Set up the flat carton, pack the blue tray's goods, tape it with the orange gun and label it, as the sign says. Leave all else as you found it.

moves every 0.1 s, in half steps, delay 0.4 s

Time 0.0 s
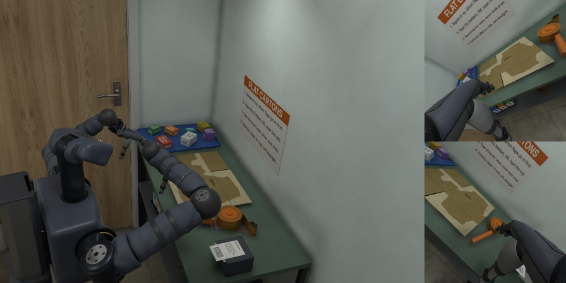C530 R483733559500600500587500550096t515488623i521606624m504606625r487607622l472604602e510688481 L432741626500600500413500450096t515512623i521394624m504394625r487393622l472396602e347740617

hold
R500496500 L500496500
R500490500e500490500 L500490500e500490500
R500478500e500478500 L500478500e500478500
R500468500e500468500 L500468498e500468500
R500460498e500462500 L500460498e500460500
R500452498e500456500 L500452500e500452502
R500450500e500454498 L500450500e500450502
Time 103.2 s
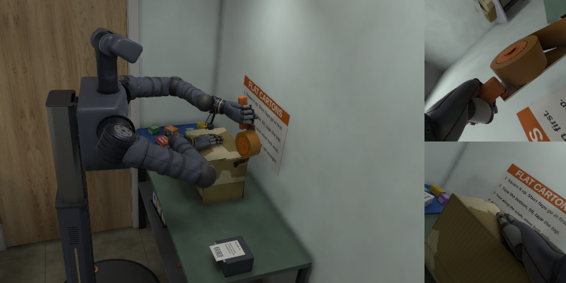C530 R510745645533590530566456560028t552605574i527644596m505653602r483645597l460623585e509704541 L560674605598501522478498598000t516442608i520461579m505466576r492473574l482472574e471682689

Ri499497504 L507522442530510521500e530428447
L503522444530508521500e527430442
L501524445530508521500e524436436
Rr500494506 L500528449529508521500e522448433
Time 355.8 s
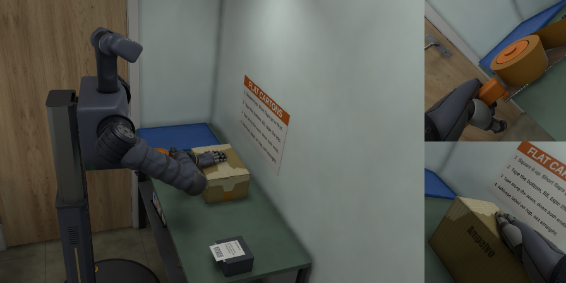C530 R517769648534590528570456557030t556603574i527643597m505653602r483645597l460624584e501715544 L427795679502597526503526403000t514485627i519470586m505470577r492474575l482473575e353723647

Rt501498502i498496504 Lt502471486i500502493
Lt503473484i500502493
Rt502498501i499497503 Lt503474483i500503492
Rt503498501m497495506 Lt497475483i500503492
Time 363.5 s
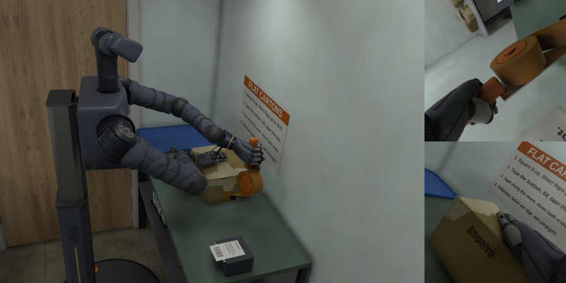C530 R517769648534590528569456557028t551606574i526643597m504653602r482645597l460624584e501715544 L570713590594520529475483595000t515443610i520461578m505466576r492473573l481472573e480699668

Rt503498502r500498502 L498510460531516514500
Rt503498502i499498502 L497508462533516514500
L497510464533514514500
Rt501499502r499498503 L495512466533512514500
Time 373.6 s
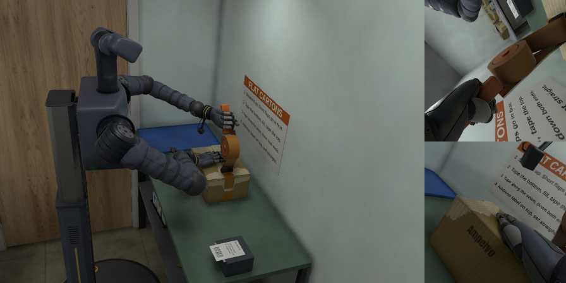C530 R517769648534590527570456557029t551605575i527644597m504654601r482645597l460624584e501715544 L546701641600500496504512599000t515441610i520460579m505466576r493472573l482473572e433691709

R488474492t502500500
R467478488t504499500i500501499m499497503r500501499e505494495
R437488480i500502497m501504496r500502497e497506493
R413498472t503499500m502506494e486520492
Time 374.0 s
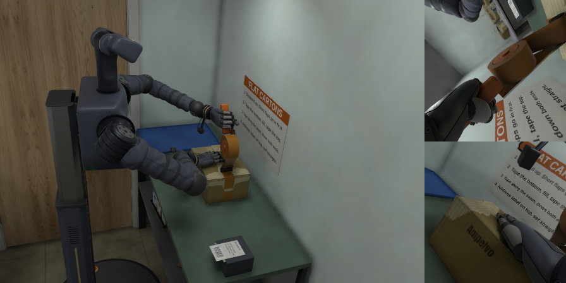C530 R517769647534590527570457557028t551605574i527643598m504653603r483644598l460624584e501715543 L546701641600500496504512599000t515441610i520460579m505466576r493472573l482473572e433691709

R404506470r500502498e478528494
R413512474t501500500i500501499e477530498
R450530485m500501499e480524500
R489542496
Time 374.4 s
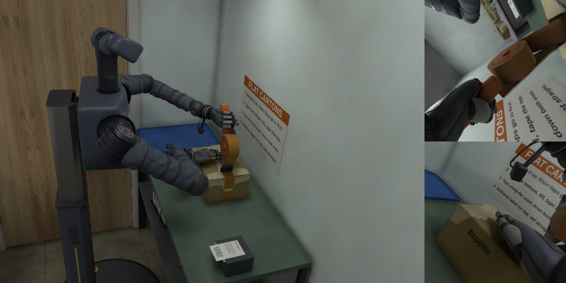C530 R510764644532591526571459557026t554604574i527642599m503648608r482643599l460624584e502714542 L546701641600500496504512599000t515441610i520460579m505466576r493472573l482473572e433690710

R504530501
Rr500499501
Ri500498503l499500500
R504510501r500497503
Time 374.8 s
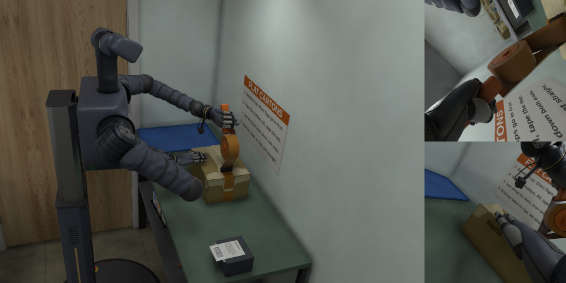C530 R493767639532591526571459557029t556604574i527643597m504653602r482645597l460624584e497720541 L546701641600500496504512599000t515441610i520460579m505466576r493472573l482473572e433691710

Ri500497504m500497504r500497504 L501510506
Ri500498503r501496504l500499501 L496512521
Rm501496504r501496505 L490514543502500502500
Rm501495505 L485516560500500500500
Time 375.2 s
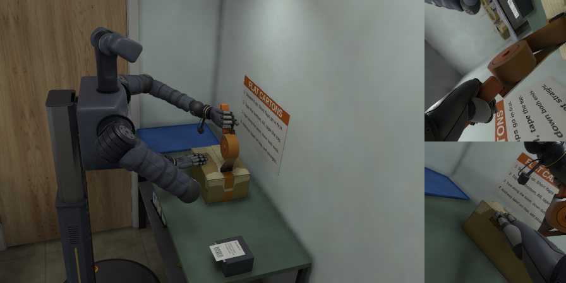C530 R493770639534590527570457556032t556604574i527646594m504656599r482647595l460624584e496722541 L546701641600500496504512599000t515441610i520460579m505466576r493472573l482473572e433691710

Ri500497504l500499500 L481516571500500500500
Ri500496504m501495505r500496505 L478518578500500500500
Rr500495505l501498501 L479518581500500500500
Rm501495505 L479518581500500500500
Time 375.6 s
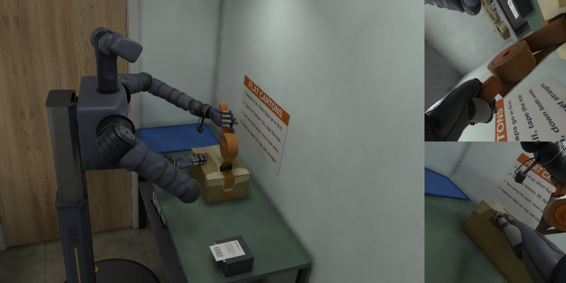C530 R493770639534590527570456556032t556604574i527646595m504655600r482646595l460624584e496722541 L545701645600500496504513599000t515441610i520460579m505466576r493472573l482473572e431688711

Ri500495504m500496505 L480518583500498500500
Rr501496505l500499502 L478518584500498500500
Rr501495505 L477518582500500500500
Rm500495506l500500501 L477518582500500500500
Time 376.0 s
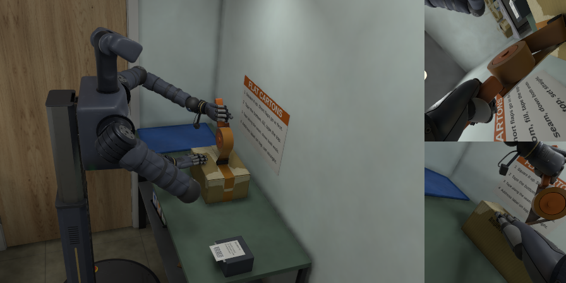C530 R493770639534590527570456556030t556604574i527645596m504654600r482646597l460623584e496722541 L540702660600498495505517598000t515441610i520460579m505465576r493472573l482473572e423682714

Ri500495506l500499501 L477520582500498500500
Ri500495506r500495506l500500501 L477518582500498500500
R502514498495498507500l500501500 L477518582500500500500
L477518582502500500500
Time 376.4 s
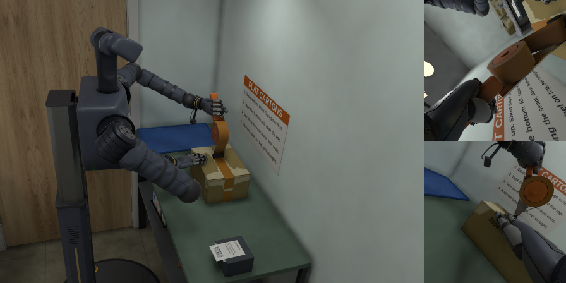C530 R494769639534590527570456556030t556604574i527643596m504654601r482645597l460622585e496722541 L535703677600496495505522597000t515441610i520460579m505466576r493473573l482473572e416679715

Rm501495506l500501499 L479518580500498498500
R502514500i500495506l500501498 L482520573491498498500
L486524562483498495500e518514499
Rm501496505 L488524553476498492500e524520497
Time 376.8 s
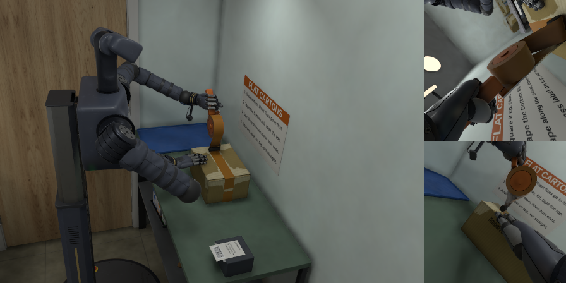C530 R494769639534590527570456556030t556604574i527643596m504654601r482645597l460623585e496721541 L529704694600495496506527596000t515441610i520460579m505466576r493473573l482473572e412678715

Ri500496505r501496505l500501499 L489522549474500491500e527528495
L488524551474500491500e529534492
Rm501495505 L486526554474498491500e531538490
Ri500496504r501497504l499502497 L484546556474498491500e544554483
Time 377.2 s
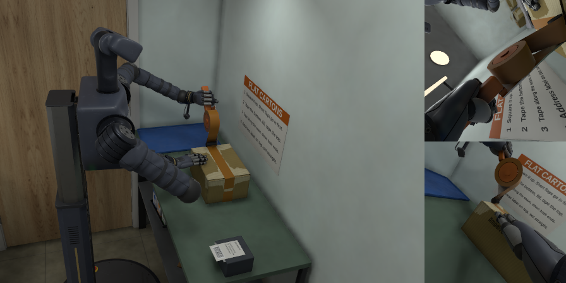C530 R494769639534590528570456556030t556604574i527643597m504654602r482645598l460623586e496721541 L524707708600491497506537593000t515441610i520460579m505466576r493473573l482473572e413679715

Ri500497503r501496504 L486560556474498493500
Rm500496504 L494546534483498495500
Ri500496505m500495505r501495505 L500516512
Rr501497503l500501498
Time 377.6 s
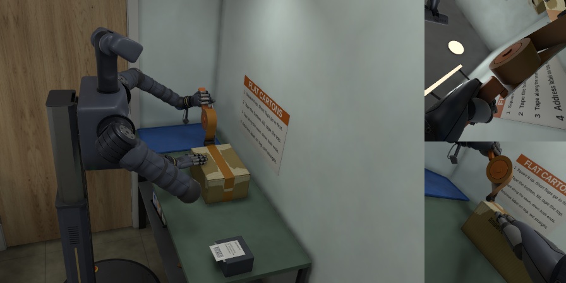C530 R493769639534590528570456556030t556604574i527644597m504654602r482645598l460623585e496722541 L521712719599484499510554584000t515441610i520460578m505466576r493472573l482472572e419686713

Ri500496504
Ri500495505 L504500499496500501500
Rm501496504r500497502l500501498 L507500493494500499500
Ri500496503r500497502l500501498 L507498484491502496500
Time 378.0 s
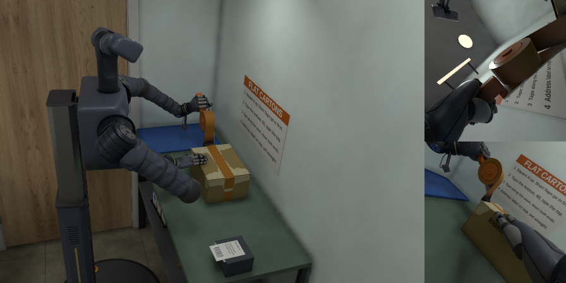C530 R494769639535590528570455556029t556604574i527643597m504653602r482644599l460624585e496722541 L519720727598479502512563577000t515441610i520460578m505466576r493472573l482472572e427696709

Ri500497503r501498501 L505496485485502495500
Rr501499500 L506496491481500496500
Ri500496504r500500499l499501498 L506496491479500496500
Ri500497503r500500497 L506496491479500496500
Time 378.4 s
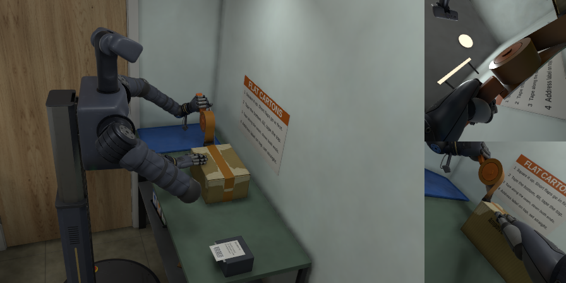C530 R494769639535590528570455556029t556604574i527643598m504653602r482644599l460622586e496722541 L519720726598479502512563576000t515441610i520460578m505466576r493472573l482472572e427696709

Rr500501496 L505498493483500497500
Ri500496504r500502496l500501497 L505498495489500498500
Rr500502495l500501497
Ri501495505m501495506r500500501l500501497
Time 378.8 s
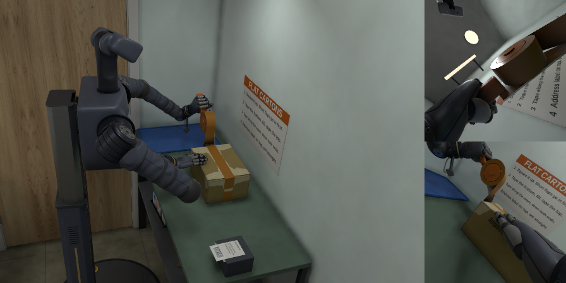C530 R494769639535590528570456556029t556604574i527643597m504653602r482644598l460622587e496722541 L520719724597475504515570570000t515442610i520461578m505465576r492471574l482471573e427698708

Ri501495506m501494506l500501497 L503502495r500499496
Rr500498504l500501497 L503514495
Rr500498503l500501496 L505526493489500498500
Rm501494507r500499502l499501495 L505530495
